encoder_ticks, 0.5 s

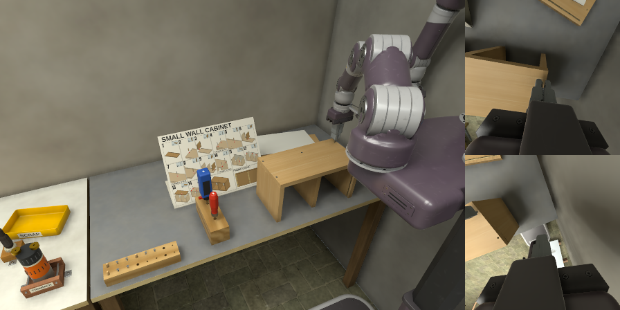R joints 15 31 18 115 0 16 -3, 384 -274 1123, 0 0 -100, -20 -98 0, 0. L joints -33 63 33 38 0 46 34, 496 -93 1022, 0 0 -100, 1 -100 0, 6. Torso joints 961. Base. Camera -327 683 1659, 77 -29 -57, -36 -93 -2
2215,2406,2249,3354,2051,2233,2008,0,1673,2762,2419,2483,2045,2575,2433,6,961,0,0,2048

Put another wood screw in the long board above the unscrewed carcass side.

2215,2405,2249,3354,2051,2234,2009,0,1672,2753,2425,2490,2044,2570,2434,20,961,0,0,2048
